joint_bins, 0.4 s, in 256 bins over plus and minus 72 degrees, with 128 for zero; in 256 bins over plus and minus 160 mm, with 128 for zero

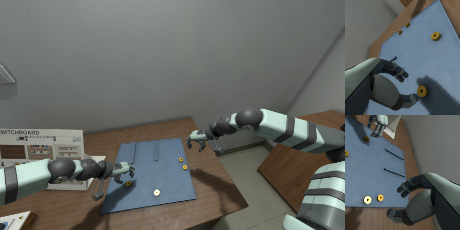R joints 136 65 58 122 52 -13 -73, 446 -216 969, -1 0 -100, 70 71 0, 35, tips 13 15 104, 20 63 105, 5 63 105, -9 34 56. L joints 123 43 41 118 21 -6 -82, 451 118 853, 0 0 -100, -44 90 0, 35, tips 13 -15 104, 20 -63 106, 6 -64 105, -9 -34 56. Torso joints 663. Base. Camera 139 -25 1413, 78 -21 -59, -26 -97 0

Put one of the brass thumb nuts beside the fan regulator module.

128 128 128 128 128 128 128 112 128 128 128 128 128 128 128 128 128 128 128 128 127 127 128 127 127 129 128 111 128 128 128 128 128 128 128 128 128 128 128 128 128 128 128 128
